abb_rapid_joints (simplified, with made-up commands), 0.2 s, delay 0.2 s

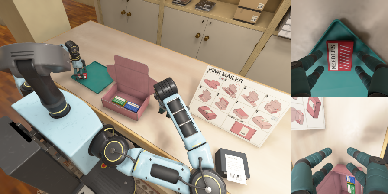R joints 111 82 -82 138 -87 93 56, 393 -268 1110, 42 0 -91, -91 0 -42, 29, tips 18 -23 131, 19 23 131, -19 23 131, -19 -23 131. L joints 78 84 -83 99 -92 85 54, 427 458 928, 0 0 -100, 78 63 0, 67, tips 18 42 131, 19 -42 131, -19 -41 131, -19 42 131. Torso joints 693. Base. Camera -55 -415 1701, 55 36 -75, 56 -83 2
T_ROB_R: MoveAbsJ [110.8,82.1,-81.8,137.9,-87.5,93.2,55.8], v10, fine, tool0;
T_ROB_R: g_MoveTo 29.5;
T_ROB_R: Set_thumb [18.5,-22.9,131.1];
T_ROB_R: Set_index [18.6,22.7,130.9];
T_ROB_R: Set_middle [-18.6,23.0,130.9];
T_ROB_R: Set_ring [-18.6,-22.9,130.9];
T_ROB_L: MoveAbsJ [78.1,84.1,-83.4,98.6,-92.0,85.0,53.6], v10, fine, tool0;
T_ROB_L: g_MoveTo 67.3;
T_ROB_L: Set_thumb [18.4,41.8,131.4];
T_ROB_L: Set_index [18.6,-41.7,130.9];
T_ROB_L: Set_middle [-18.6,-41.4,131.0];
T_ROB_L: Set_ring [-18.6,41.7,131.1];
Set_torso [692.8];
Set_base [0.0,0.0,0.0];

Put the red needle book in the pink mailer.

T_ROB_R: g_MoveTo 30.0;
T_ROB_R: Set_thumb [18.5,-22.5,131.1];
T_ROB_R: Set_index [18.6,23.1,131.0];
T_ROB_R: Set_middle [-18.6,23.4,131.0];
T_ROB_R: Set_ring [-18.6,-23.2,131.0];
T_ROB_L: MoveAbsJ [77.2,84.1,-83.8,98.5,-92.4,83.6,53.6], v20, fine, tool0;
T_ROB_L: g_MoveTo 60.7;
T_ROB_L: Set_thumb [18.4,36.8,131.4];
T_ROB_L: Set_index [18.6,-35.7,130.9];
T_ROB_L: Set_middle [-18.6,-35.4,131.0];
T_ROB_L: Set_ring [-18.6,35.7,131.1];
Set_base [0.0,-0.1,0.0];
